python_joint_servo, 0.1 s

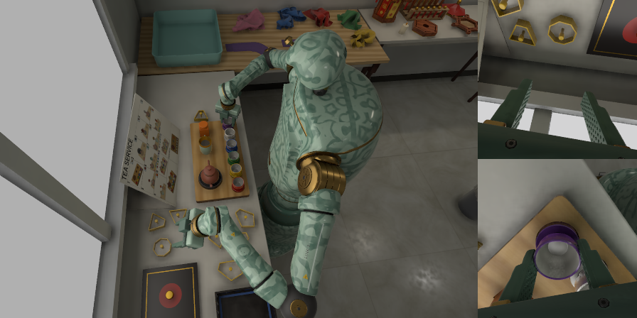R joints 26 56 -47 124 87 -110 17, 334 -274 60, 0 0 -100, -95 32 0, 48. L joints 26 70 -29 131 64 -83 76, 467 334 213, 64 0 -77, 0 100 -1, 60. Torso joints 357. Base. Camera 298 578 1095, -2 -53 -85, -100 -3 4
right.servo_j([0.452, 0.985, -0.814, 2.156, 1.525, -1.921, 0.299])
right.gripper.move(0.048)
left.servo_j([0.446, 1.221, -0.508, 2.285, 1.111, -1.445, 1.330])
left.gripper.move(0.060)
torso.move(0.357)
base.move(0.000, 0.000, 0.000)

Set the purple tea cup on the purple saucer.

right.servo_j([0.453, 0.984, -0.814, 2.154, 1.525, -1.921, 0.298])
right.gripper.move(0.060)
